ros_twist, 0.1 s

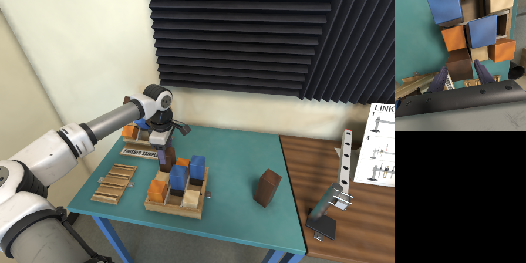R 744 8 128, 1 0 -100, -94 35 -1, 64. Base. Camera 254 -15 612, 77 -14 -63, -18 -98 0

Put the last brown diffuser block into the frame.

twist: {linear: {x: 0.000, y: -0.002, z: 0.099}, angular: {x: 0.00, y: 0.00, z: 0.00}}
gripper: {position: 0.064}
cmd_vel: {linear: {x: 0.000, y: 0.000}, angular: {z: 0.00}}
